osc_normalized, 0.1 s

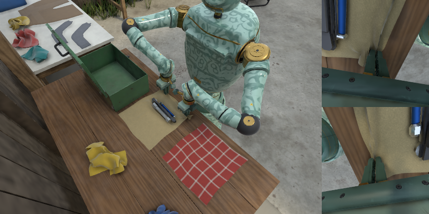R 353 -71 13, -1 0 -100, 100 0 -1, 4. L 365 128 13, -1 0 -100, -100 0 1, 4. Base. Camera 826 496 863, -36 -47 -81, -78 62 -2

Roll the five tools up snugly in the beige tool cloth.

[0.000, 0.000, 0.000, 0.000, 0.000, 0.000, 0.88, 0.000, 0.000, 0.000, 0.000, 0.000, 0.000, 0.89, 0.000, 0.000, 0.000]
